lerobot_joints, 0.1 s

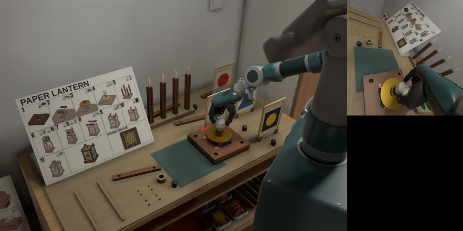R joints 25 99 -55 98 121 -25 -38, 430 -479 123, 2 1 -100, 95 30 2, 22, tips 17 21 124, 17 70 126, 7 45 63, -10 43 56, -22 42 51. Torso joints 697. Base. Camera 28 486 881, 43 -69 -58, -85 -53 0
{"j1.pos": 24.5, "j2.pos": 99.5, "j3.pos": -54.6, "j4.pos": 97.9, "j5.pos": 121.2, "j6.pos": -25.0, "j7.pos": -37.8, "grip.pos": 23, "thumb_x.pos": 16.8, "thumb_y.pos": 21.0, "thumb_z.pos": 124.4, "index_x.pos": 16.6, "index_y.pos": 70.1, "index_z.pos": 125.7, "middle_x.pos": 6.6, "middle_y.pos": 45.1, "middle_z.pos": 62.5, "ring_x.pos": -10.1, "ring_y.pos": 42.7, "ring_z.pos": 55.6, "little_x.pos": -22.0, "little_y.pos": 41.6, "little_z.pos": 51.0, "t1.pos": 697.5, "forward.pos": 0.0, "left.pos": 0.0, "turn_left.pos": 0.0}

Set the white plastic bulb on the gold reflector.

{"j1.pos": 24.5, "j2.pos": 99.5, "j3.pos": -54.6, "j4.pos": 97.9, "j5.pos": 121.3, "j6.pos": -25.0, "j7.pos": -37.8, "grip.pos": 35, "thumb_x.pos": 15.7, "thumb_y.pos": 13.2, "thumb_z.pos": 124.4, "index_x.pos": 15.5, "index_y.pos": 79.5, "index_z.pos": 125.7, "middle_x.pos": 6.6, "middle_y.pos": 44.2, "middle_z.pos": 68.5, "ring_x.pos": -10.1, "ring_y.pos": 42.1, "ring_z.pos": 59.2, "little_x.pos": -22.1, "little_y.pos": 41.0, "little_z.pos": 54.1, "t1.pos": 697.5, "forward.pos": 0.0, "left.pos": 0.0, "turn_left.pos": 0.0}
